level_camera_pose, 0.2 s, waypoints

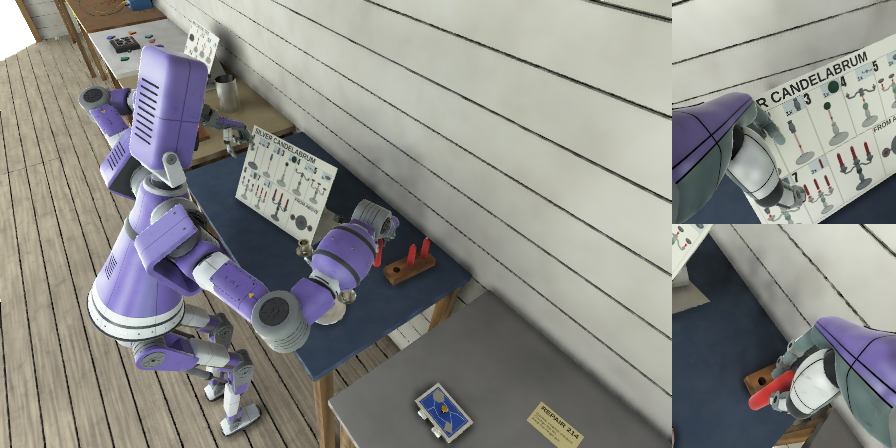R 109 787 731, 1 100 1, 45 -2 89, 14, tips 15 31 124, 24 60 125, 6 60 125, -10 43 56. L -334 782 1183, 23 94 -26, -77 1 -64, 37, tips 15 -11 124, 15 -82 125, 6 -44 74, -10 -40 66. Base. Camera 1035, -1 70 72, 100 1 0
R527697433501600501545498589014t500500500i500500500m500500500r500500500 L416696546523594474423501436037t500500500i500500500m500500500r500500500 B500500500

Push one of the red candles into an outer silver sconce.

R519690423500600501540499592000t501515496i499493497m500493497 L417696546522594474423501436037r500499499
